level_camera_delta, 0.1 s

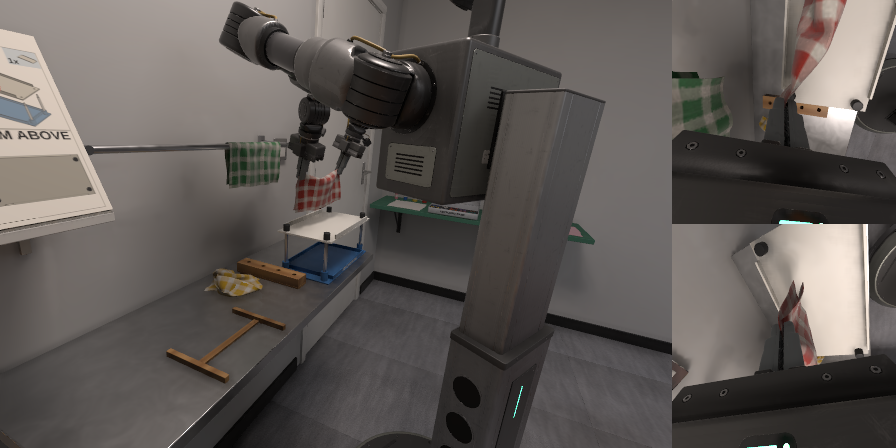R 21 150 1249, -32 94 6, 78 30 -55, 3. L -103 151 1069, -17 94 29, 78 31 -55, 3. Base. Camera 487, 2 28 96, 100 -7 0

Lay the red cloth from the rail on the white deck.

R480515525501490501501 L495515513500490500501 B500500500
